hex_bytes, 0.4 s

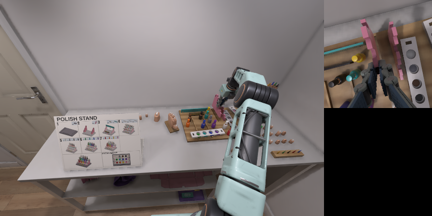R 412 581 723, -3 96 28, 100 0 9, 7. Base. Head -2 40. Camera 714, 0 65 76, 100 0 0

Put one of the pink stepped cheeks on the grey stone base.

8AA4AA5AF800800800FFF800800800800800
